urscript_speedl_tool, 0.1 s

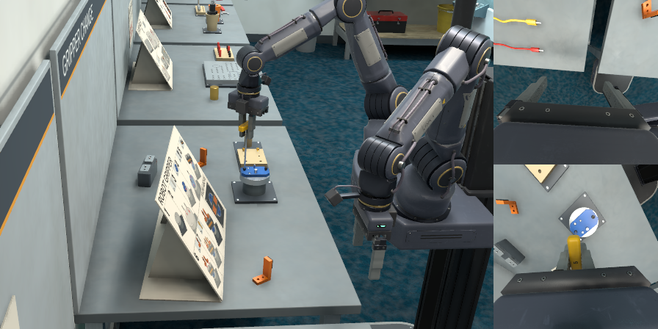R 33 719 1699, 0 100 0, 86 1 -50, 17. L 278 714 1072, 0 100 0, -11 0 99, 110. Base. Camera 921, 2 43 90, 100 -5 0

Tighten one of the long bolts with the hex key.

speedl(in_tool([-0.002, -0.004, -0.034, -0.03, 0.00, -0.28]), a=5) # right
rq_move(254) # right
speedl(in_tool([0.000, 0.000, 0.000, 0.00, 0.00, 0.00]), a=5) # left
rq_move(0) # left
set_base([0.000, 0.000, 0.00])
